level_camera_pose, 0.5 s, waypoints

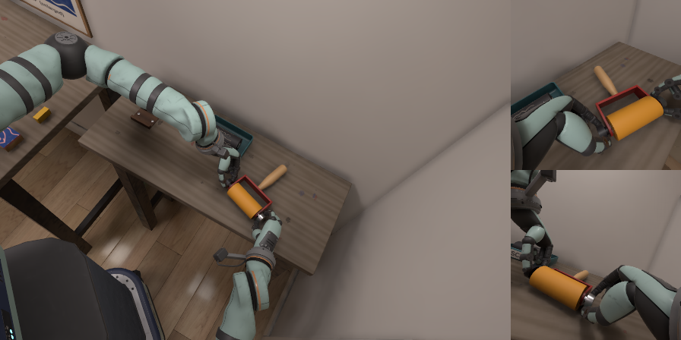R 135 771 254, -8 78 62, 65 -43 62, 11, tips 13 23 104, 13 55 105, 6 36 62. L 51 770 348, 8 78 -62, -65 -43 -63, 11, tips 13 -22 105, 13 -55 106, 5 -36 61. Base. Camera 1616, 14 89 44, 99 -15 0
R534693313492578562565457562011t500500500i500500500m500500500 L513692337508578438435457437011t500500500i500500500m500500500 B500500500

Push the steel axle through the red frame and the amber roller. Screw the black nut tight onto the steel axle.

R534693314449584521570526567000t501516495i502484495m500500495 L512692336551584480431527433000t501483494i503517494m500500494
